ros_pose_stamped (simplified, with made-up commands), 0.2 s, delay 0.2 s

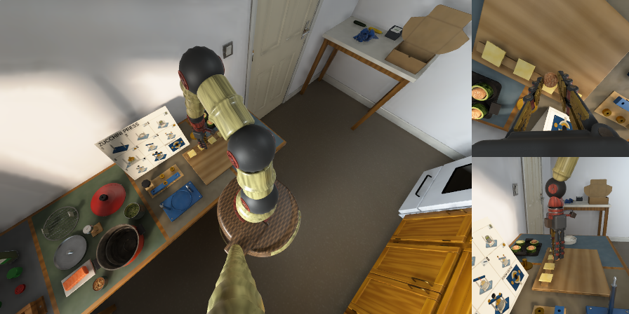R 523 -125 87, 0 1 -100, -43 90 1, 33. Base. Camera 20 143 986, 28 -33 -90, -75 -66 0
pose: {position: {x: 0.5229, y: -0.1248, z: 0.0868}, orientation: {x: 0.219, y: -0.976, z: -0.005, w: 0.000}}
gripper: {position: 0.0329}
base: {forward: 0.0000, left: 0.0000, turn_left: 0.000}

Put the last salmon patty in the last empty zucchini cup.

pose: {position: {x: 0.5890, y: -0.2080, z: 0.0873}, orientation: {x: 0.219, y: -0.976, z: -0.001, w: -0.001}}
gripper: {position: 0.0311}
base: {forward: -0.0002, left: 0.0000, turn_left: 0.000}
